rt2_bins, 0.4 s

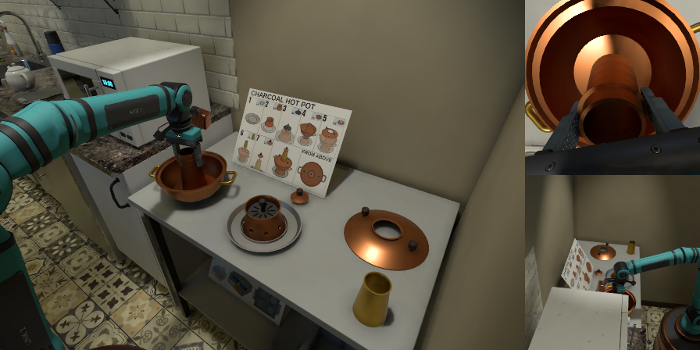R 641 309 129, 0 0 -100, -43 90 0, 71. Base. Camera 295 -512 666, 51 63 -58, 76 -65 -5

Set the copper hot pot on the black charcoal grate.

0 128 127 141 128 128 128 115 128 128 128
